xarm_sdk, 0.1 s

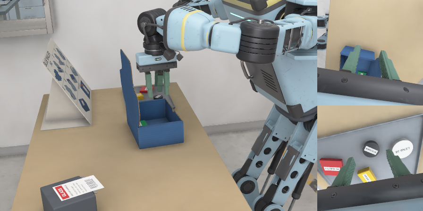R 382 -317 864, 9 -1 -100, 10 100 0, 65. L 514 231 1038, -1 0 -100, 100 0 -1, 39. Base. Camera 809 1463 1487, -22 -91 -36, -97 25 -5
right.set_servo_cartesian([381.5, -316.9, 864.2, -179.8, 5.0, 174.3])
right.set_gripper_position(500)
left.set_servo_cartesian([514.3, 231.1, 1038.1, -179.4, -0.3, 90.0])
left.set_gripper_position(302)
base.move(0.0, 0.0, 0.0)

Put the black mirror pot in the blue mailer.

right.set_servo_cartesian([382.6, -316.4, 859.7, -179.8, 4.9, 174.3])
left.set_servo_cartesian([514.3, 231.0, 1038.2, -179.4, -0.3, 90.0])
base.move(0.2, -0.2, 0.0)
